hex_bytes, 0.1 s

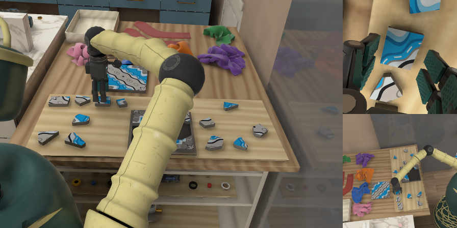R -232 737 1085, -1 100 -1, 3 -1 -100, 64. Base. Camera 1615, 4 60 80, 100 -6 0

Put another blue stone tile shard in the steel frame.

7F880384F8008008006E3800800800
